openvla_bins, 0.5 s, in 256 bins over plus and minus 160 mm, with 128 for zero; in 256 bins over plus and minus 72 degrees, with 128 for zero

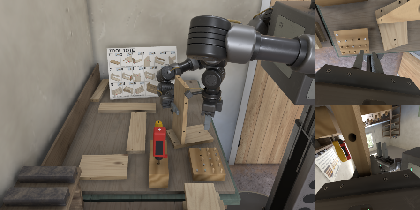R 98 27 1069, 27 50 -83, 96 -13 24, 18. L 197 78 978, 0 86 51, 31 -48 82, 23. Base. Camera 741, 1 -86 -51

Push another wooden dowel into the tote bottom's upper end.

128 128 128 128 128 128 0 135 177 151 128 129 128 54 128 128 128
